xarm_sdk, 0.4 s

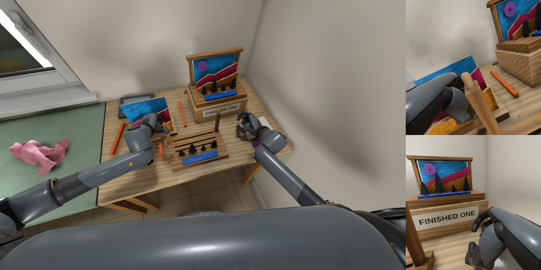R 548 -210 48, 40 57 -72, 91 -37 20, 11, tips 18 27 108, 26 65 109, 6 44 75, -13 41 66. L 541 160 70, 27 -20 -94, -95 -24 -22, 13, tips 17 -32 124, 25 -62 125, 6 -62 125, -13 -40 67. Base. Head -4 57. Camera 119 -5 638, 54 -4 -84, -8 -100 0
right.set_servo_cartesian([548.3, -210.3, 47.6, 164.2, -41.8, 78.4])
right.set_gripper_position(96)
right.move_thumb(17.5, 27.1, 107.8)
right.move_index(25.6, 65.4, 109.0)
right.move_middle(5.6, 43.5, 74.6)
right.move_ring(-13.2, 40.7, 66.2)
left.set_servo_cartesian([540.6, 159.8, 70.2, -166.9, -14.6, -79.0])
left.set_gripper_position(120)
left.move_thumb(16.5, -31.8, 124.0)
left.move_index(24.9, -62.1, 124.8)
left.move_middle(5.6, -61.5, 124.7)
left.move_ring(-13.1, -40.3, 66.7)
base.move(0.0, 0.0, 0.0)
head.move(-4.3, 57.5)

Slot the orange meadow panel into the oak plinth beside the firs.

right.set_gripper_position(97)
right.move_thumb(17.5, 27.0, 107.8)
right.move_index(25.3, 65.4, 109.0)
right.move_middle(5.6, 43.7, 74.3)
right.move_ring(-13.3, 40.6, 66.3)
left.set_servo_cartesian([540.6, 159.8, 70.3, -166.9, -14.6, -79.0])
left.set_gripper_position(0)
left.move_thumb(16.6, -41.3, 124.0)
left.move_index(24.1, -53.6, 124.8)
left.move_middle(5.6, -53.5, 124.7)
left.move_ring(-13.3, -40.4, 66.1)
